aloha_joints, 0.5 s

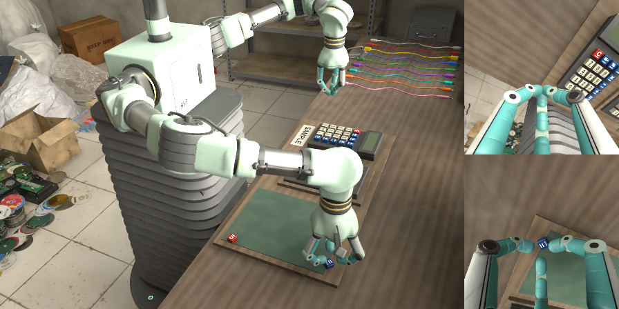R joints 101 32 -115 65 -101 92 8, 618 -283 40, 0 0 -100, -99 11 0, 26, tips 0 -21 132, 18 10 133, -18 10 133. L joints 107 61 -97 116 -117 115 -12, 425 315 122, 0 0 -100, 88 -48 -1, 0, tips 0 9 146, 6 -3 147, -7 -3 147. Torso joints 317. Base. Camera 769 -891 744, -43 70 -57, 88 47 -8
[1.872, 1.063, -1.695, 2.018, -2.048, 2.006, -0.210, 0.00, 0.000, 0.009, 0.146, 0.006, -0.003, 0.147, -0.007, -0.003, 0.147, 1.769, 0.566, -2.007, 1.139, -1.755, 1.602, 0.133, 0.18, 0.000, -0.021, 0.132, 0.018, 0.010, 0.133, -0.018, 0.010, 0.133, 0.317, 0.000, 0.000, 0.000]

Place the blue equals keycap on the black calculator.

[1.871, 1.063, -1.695, 2.017, -2.048, 2.006, -0.211, 0.00, 0.000, 0.005, 0.145, 0.001, 0.000, 0.144, -0.003, -0.001, 0.144, 1.736, 0.498, -2.033, 0.997, -1.713, 1.692, 0.019, 0.18, 0.000, -0.020, 0.132, 0.019, 0.010, 0.132, -0.019, 0.010, 0.133, 0.317, 0.000, 0.000, 0.000]
